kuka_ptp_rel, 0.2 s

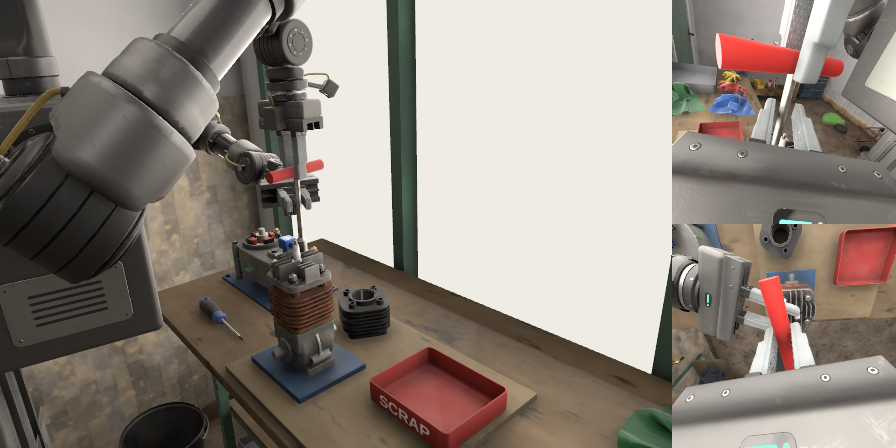R joints 132 -7 -101 98 -67 39 -1, 406 57 380, 0 0 -100, 35 -94 0, 19. L joints 86 49 -112 120 11 32 -108, 404 51 323, -22 -98 0, -98 22 0, 22. Torso joints 822. Base. Camera 98 -724 565, 41 85 -32, 89 -46 -6

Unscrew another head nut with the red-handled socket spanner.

R: PTP_REL {A1 1.55, A2 0.60, A3 0.65, A4 -1.60, A5 -1.89, A6 2.62, A7 1.66}
R: GRIP(0.0)
L: PTP_REL {A1 -0.21, A2 -0.88, A3 0.26, A4 -0.45, A5 0.08, A6 -0.46, A7 0.20}
